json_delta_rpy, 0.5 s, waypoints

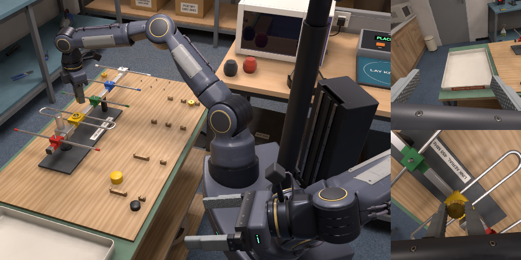R 495 -560 196, -1 0 -100, -30 95 0, 26. L 295 255 422, 84 -44 -31, -52 -81 -27, 110. Base. Camera 435 667 972, -23 -75 -62, -96 28 1

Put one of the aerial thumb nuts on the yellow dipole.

{"right": {"position": {"x": 30.0, "y": 12.7, "z": 0.9}, "rotation": {"roll": -0.2, "pitch": -0.1, "yaw": 7.7}, "grip": 0.00}, "left": {"position": {"x": 0.6, "y": 0.1, "z": -0.2}}, "base": {"forward": 0.7, "left": -0.5, "turn_left": 0.0}}
